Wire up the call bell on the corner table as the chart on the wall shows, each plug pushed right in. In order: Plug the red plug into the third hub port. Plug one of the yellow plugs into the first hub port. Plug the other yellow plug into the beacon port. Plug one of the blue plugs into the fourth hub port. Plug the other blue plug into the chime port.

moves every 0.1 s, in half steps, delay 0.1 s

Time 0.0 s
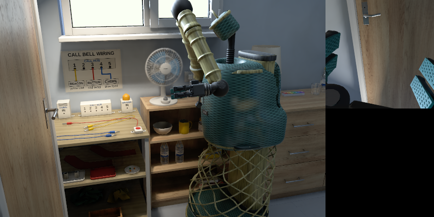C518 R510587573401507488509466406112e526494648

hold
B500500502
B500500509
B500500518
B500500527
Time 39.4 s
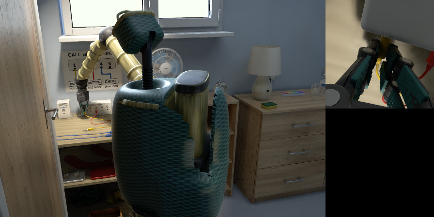C518 R361661723500600501597499523013e426528655

R497500520
R497500517
R497500517
R497500520
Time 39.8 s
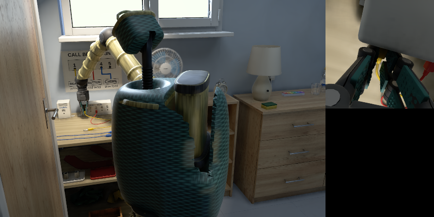C518 R361661725500600501597499523013e426529656

R497500523
hold
hold
R500500508
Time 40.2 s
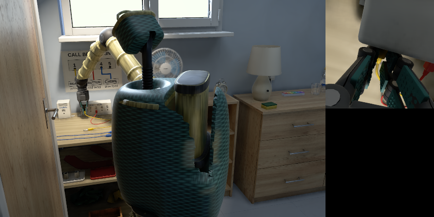C518 R360661725501600500597499523013e426530657

R503500497
R504500496
hold
R501498496
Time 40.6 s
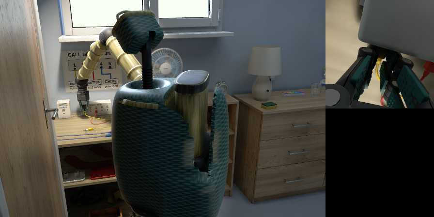C518 R361661725500600502597500524013e426528655

hold
R501498499500500500500
hold
hold
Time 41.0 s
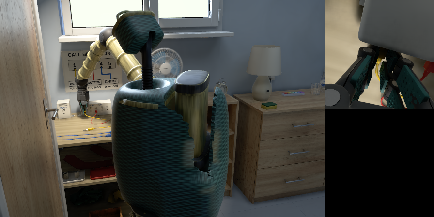C518 R361661725500600502597500524013e426529656

hold
R500498497500500500514
hold
hold
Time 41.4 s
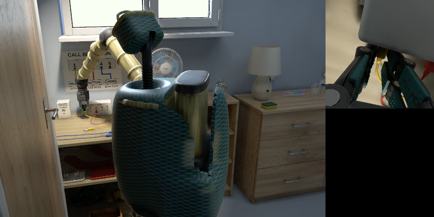C518 R361661725500600502597500524027e426528656

hold
hold
R503488494
R504474487500498500500
R512460472504488504503
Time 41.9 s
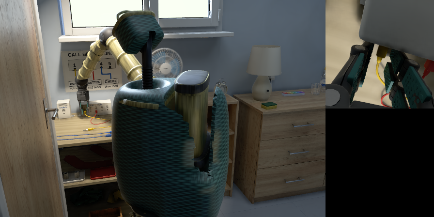C518 R361660724500600502597500524027e427526654

R520454458508474511505
R527460448514462517500
R533476445521452519503
R535486444524448519500
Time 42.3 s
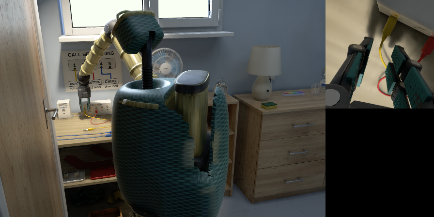C518 R365651715489599509589506545035e441513650

R533488442527448519503
R532488444530450516500
R533488442532450513504
R535490441531450509500
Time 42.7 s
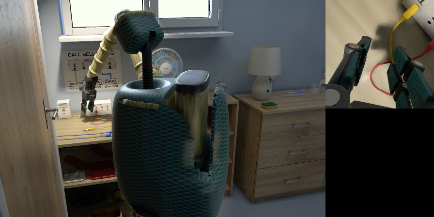C518 R372649703471593522564502577041e453502643

R539496440531450503506
R537504438527448496500
R537510435523446486506
R539512434520446483500
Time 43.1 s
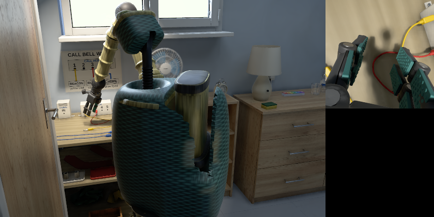C518 R380649689460587528529483594052e453496632

R539512434520446483505
R536510437520448483500
R535510441519452485500
R529510455514464489500
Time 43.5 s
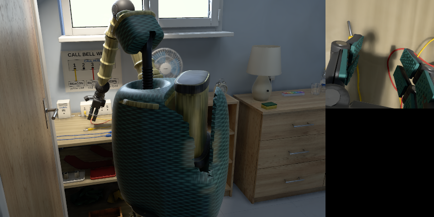C518 R388651675461588526487467593060e449492621

R520506469509476492500
R509504483504486496500
R503502494501494499503
R501500499500500500503
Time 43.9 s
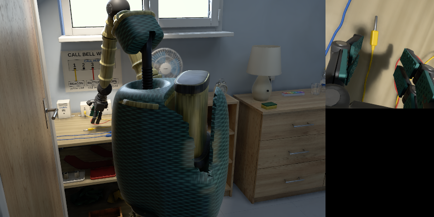C518 R392653669461589525470462588060e446492617

hold
hold
hold
R496506501496498493496
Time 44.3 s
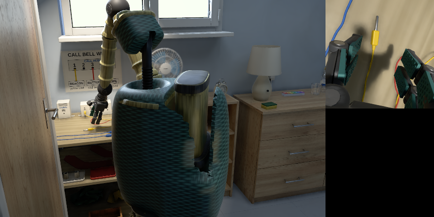C518 R392652669461589525470462588063e446491616

R493512504493496484485
R491520508490496479500
R487524507486494474500e558534614
R484526507483492469488e550550622
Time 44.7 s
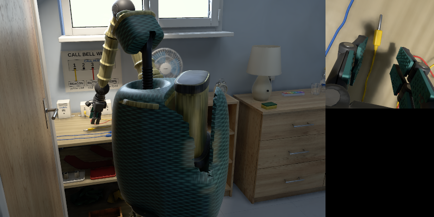C518 R390656670472594518464472589048e456496635

R483530508479490464500e530566622
R483534508481492466494e507572605
R487536507486494474500e488560573
R496534504490496484500e480544542
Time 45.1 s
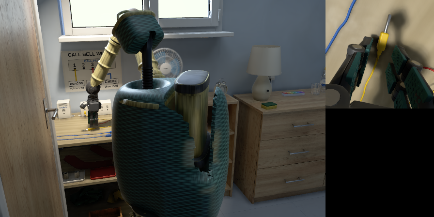C518 R387663672495600504454495589031e459510656

R497530500e479528521
R499524499499500499494
R499512499
hold
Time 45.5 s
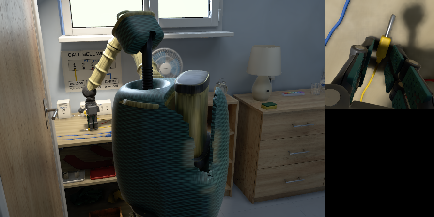C518 R386670672501600500453500588025e455514660

hold
R501498499500500500475
R500500500
hold
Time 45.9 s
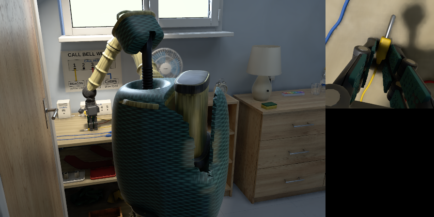C518 R386669672500600500453500588013e456514660

hold
hold
hold
R497484497
R493464496501502501500
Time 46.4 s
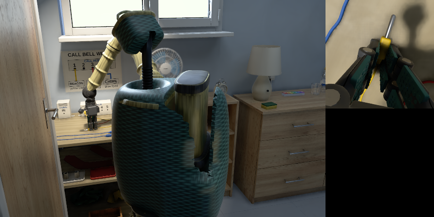C518 R386668672500600500453500588013e456513659

R487440493503510506500
R486422491506520509500
R489414497508534514500
R497420506508548520500
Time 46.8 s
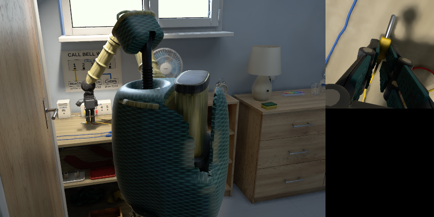C518 R383653672493600505468494594013e462503649

R520452526507556521500
R543484550507558518500
R556504563504558516500
R562510566504560516500
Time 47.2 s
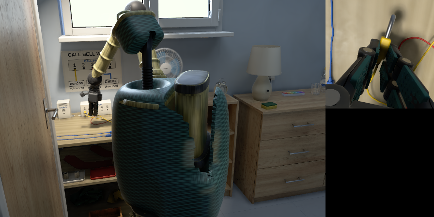C518 R391647681483597514512488599013e465495638

R564510566503560517500
R564510566501558518500
R564510566500558520500
R564512569501558521500
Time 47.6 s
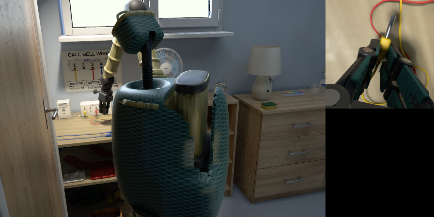C518 R406649695477594524555492583013e466494636

R567512569498558521500
R569514570493556515500
R573518571482550504500
R574524573472544491500
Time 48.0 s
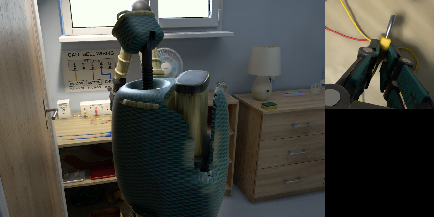C518 R421653710478594527584505554013e473497644

R574526573469540483500e511536557
R567526571468538478500e492542555
R550524563475528480500e482542551
R532520553482518484500e481538544
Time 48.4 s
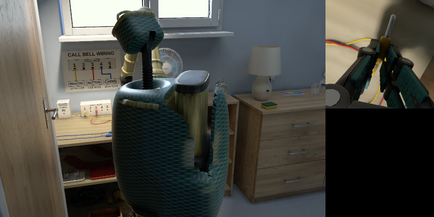C518 R436658725495600508596503528013e475505656

R517516540487510490500e484532535
R505512528492506494500
R498506516
hold
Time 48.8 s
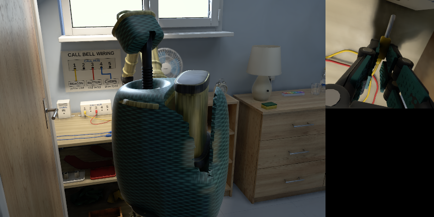C518 R438661732500600501597499522013e472511662

hold
hold
hold
hold
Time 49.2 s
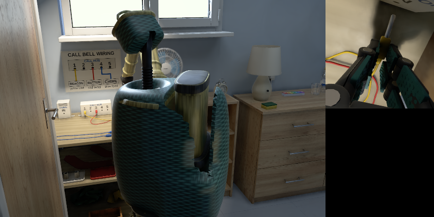C518 R438661732500600502597499522013e472511662

R499498501
R496498504
R493498507
R494498508
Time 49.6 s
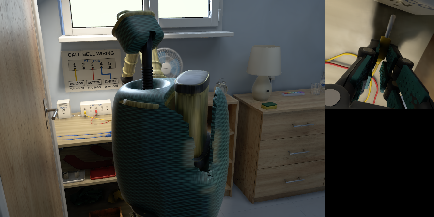C518 R437661733500600502597499523013e472511663

R497498508
R498500510
R498500510
R497498508
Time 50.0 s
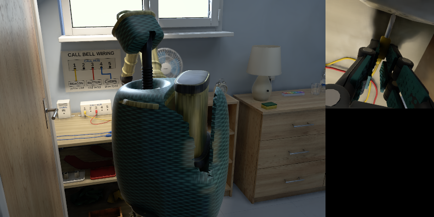C518 R436661736500600502597499523013e472512664

R497498508
R497498511
R497498511
R496498510
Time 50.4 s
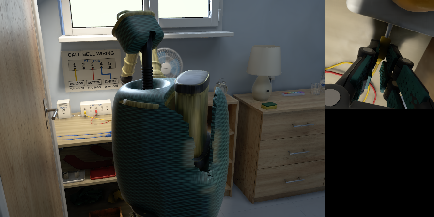C518 R436661738500600502597499522013e471514665

R497498511
R496498513501498501500
R497498511
R497498511
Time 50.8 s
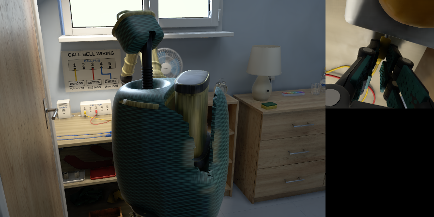C518 R436661740500600501597500523013e472515666

R496498516
R494498517
R494500520
R494500517
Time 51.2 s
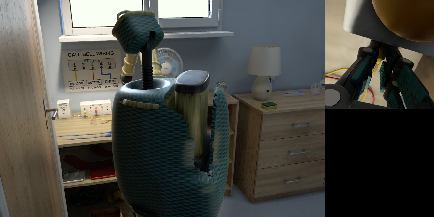C518 R435661742500600501597500523013e471516667

R494498517
R494498517
R494500520
R493500521
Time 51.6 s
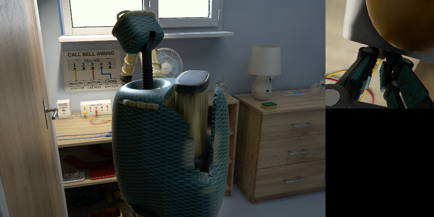C518 R435661743501600500597499523013e471517668

hold
hold
R497500508
R500500497
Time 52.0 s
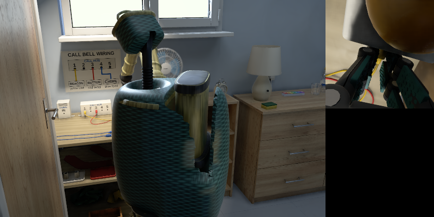C518 R435661743500600500597500523013e471517668

R500500494
hold
hold
R500498497
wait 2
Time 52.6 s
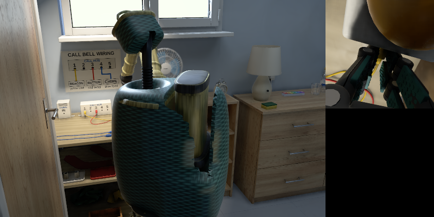C518 R435661743500600502597500523013e471516667

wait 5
R500498497500500500514
hold
hold
hold
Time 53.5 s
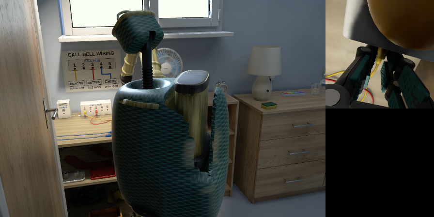C518 R435661743500600502597500523027e471516667

R501496499
R503482492
R503468477500506500500
R498456452500518503500
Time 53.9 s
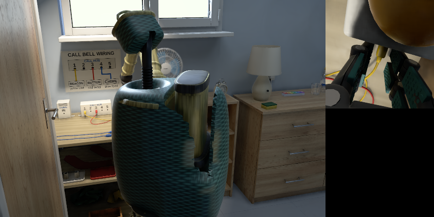C518 R435659742500600502597500522027e472513664

R489454426500532506506
R484464404501546507500
R480476388501556510510
R477482382501562513500
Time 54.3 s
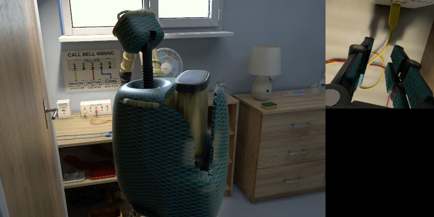C518 R432651725495600503600505494036e467500648

R480484388500562514504
R481490392497562514500
R480496394494562511506
R476500387491562508500
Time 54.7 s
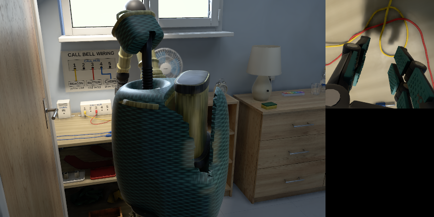C518 R428648700488599508585515449045e462492630

R476502384490562507506
R479506387486560506500e470484435
R481510389484560504506
R480510394487558504500
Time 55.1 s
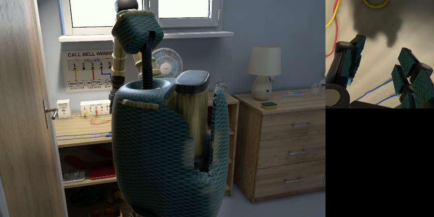C518 R422649675486599507552513415057e454488614

R480508399489552503500
R485504425489538503500
R491504453491526503500
R496502479
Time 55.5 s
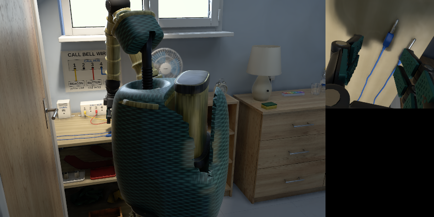C518 R418651657486599505519508402060e448487602

R497500494499502501503
hold
hold
hold
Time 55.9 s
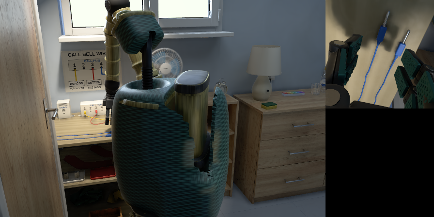C518 R418651655485599504515507401063e448487602

hold
R499512501499500496491
R496528504496502490474
R490548507496504484500
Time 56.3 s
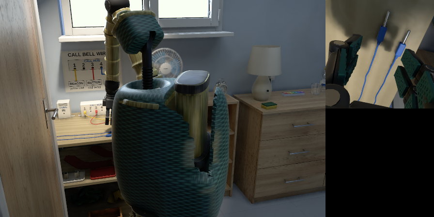C518 R418653655487599503515505401057e443489603

R490558507496504482484
R493552504497502486500
R496540501497500491500
R500532500
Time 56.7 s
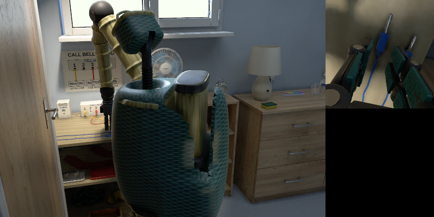C518 R416664657499600501514501401031e425499605

R500526500501500499500
R500516500
R500504497500502500497
R501498499
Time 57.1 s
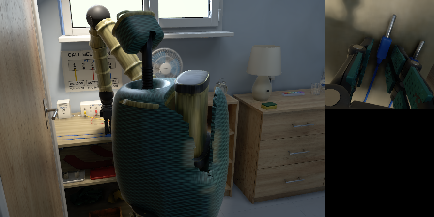C518 R416669657500600500514500401031e423501608

R500498500500500500494
hold
R500500500
R500500500500500500475
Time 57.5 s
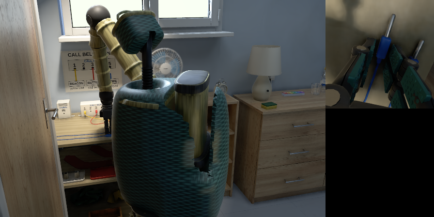C518 R416669657500600500513500401025e423501608

hold
hold
hold
hold
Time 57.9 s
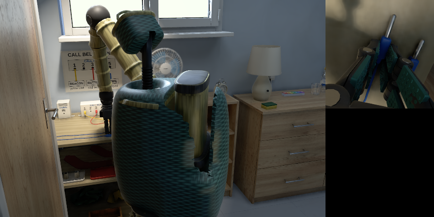C518 R416669657500600500513500401013e423501608

hold
R503482500
R508462500501496501500
R514438500506488506500
R516422504510480510500
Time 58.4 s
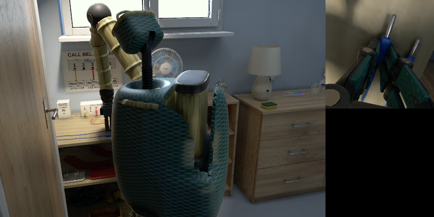C518 R417661657498600502517502402013e429496602

R513420516514464514500
R505432528517450514500
R488462548520444512500
R472492563523442506500
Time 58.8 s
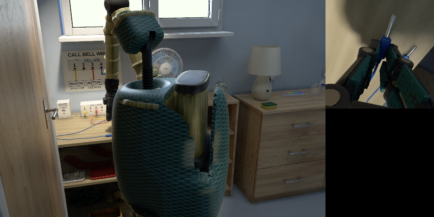C518 R418647663486598512548517414013e452486604

R462508573523440503500
R462510573524440502500
R464508575527440502500
R465508573525442500500
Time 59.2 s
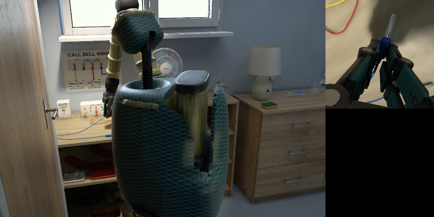C518 R410649680478595521580530449013e459489622

R462510573525444497500
R462512576526444495500
R460516582514446483500
R458522586500448472500
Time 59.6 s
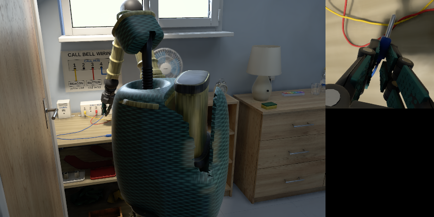C518 R403652697474594524595529491013e459495635

R457528587489454463500e430558554
R462530582483462463500e431568559
R471526568483474472500e447562555
R478520552487484481500e467554549
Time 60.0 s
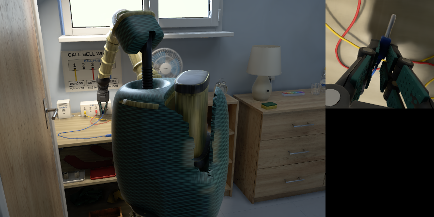C518 R395658715495600508598504518013e445509648

R485514539490490490500e484540541
R490510530493494496500e491532531
R494506517e497518517
R499500504500500500500e500506506
